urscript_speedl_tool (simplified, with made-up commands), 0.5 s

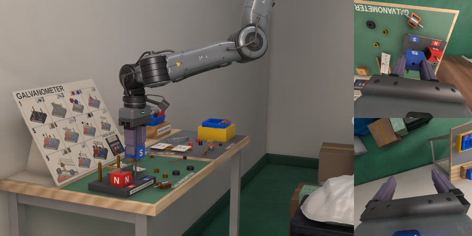R 363 25 2382, 0 100 0, -50 0 -87, 94. L -117 345 1389, 0 100 0, -49 0 -87, 38. Base. Camera 452, 0 18 98, 100 -1 0

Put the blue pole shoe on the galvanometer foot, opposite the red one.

right: speedl(in_tool([0.000, 0.000, 0.000, 0.00, 0.00, 0.00]), a=5)
right: rq_move(0)
left: speedl(in_tool([0.000, -0.001, 0.072, 0.00, 0.00, 0.00]), a=5)
left: rq_move(179)
set_base([0.000, 0.000, 0.000])
